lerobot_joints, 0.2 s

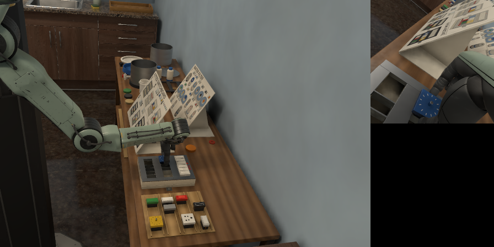R joints -74 29 66 38 -89 -81, 112 586 62, -2 1 -100, -92 39 2, 28, tips 18 23 148, 19 86 150, 8 54 76, -13 52 67. Torso joints 658. Base. Camera 1085 -116 927, -67 55 -49, 58 81 12
{"j1.pos": -74.2, "j2.pos": 29.2, "j3.pos": 66.0, "j4.pos": 37.8, "j5.pos": -89.4, "j6.pos": -81.3, "grip.pos": 24, "thumb_x.pos": 18.4, "thumb_y.pos": 23.4, "thumb_z.pos": 148.4, "index_x.pos": 19.5, "index_y.pos": 85.8, "index_z.pos": 150.1, "middle_x.pos": 8.3, "middle_y.pos": 54.4, "middle_z.pos": 76.0, "ring_x.pos": -13.4, "ring_y.pos": 52.2, "ring_z.pos": 66.9, "t1.pos": 657.5, "forward.pos": 0.0, "left.pos": 0.0, "turn_left.pos": 0.0}

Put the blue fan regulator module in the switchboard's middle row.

{"j1.pos": -74.2, "j2.pos": 29.2, "j3.pos": 68.0, "j4.pos": 37.8, "j5.pos": -91.0, "j6.pos": -80.0, "grip.pos": 28, "thumb_x.pos": 18.4, "thumb_y.pos": 18.4, "thumb_z.pos": 148.4, "index_x.pos": 19.5, "index_y.pos": 90.8, "index_z.pos": 150.1, "middle_x.pos": 8.3, "middle_y.pos": 54.4, "middle_z.pos": 77.0, "ring_x.pos": -13.4, "ring_y.pos": 52.2, "ring_z.pos": 67.9, "t1.pos": 657.6, "forward.pos": 0.1, "left.pos": 0.0, "turn_left.pos": 0.0}
